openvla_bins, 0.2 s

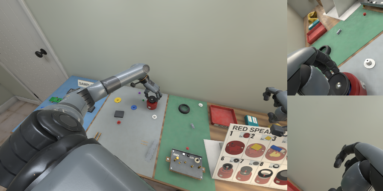R 458 42 436, 28 28 92, 19 -95 24, 26, tips 17 17 108, 27 75 109, 6 44 74, -13 40 67. L 57 18 802, 0 68 73, -95 -23 21, 46, tips 16 -15 123, 26 -78 125, 6 -78 124, -14 -43 56. Base. Camera 1516, 0 -67 -74

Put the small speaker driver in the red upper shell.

128 128 128 128 128 128 70 128 128 128 128 128 128 128 128 128 128 128 128 129 133 134 128 128 128 84 128 128 128 128 128 128 128 128 128 128 128 128 128 128 128
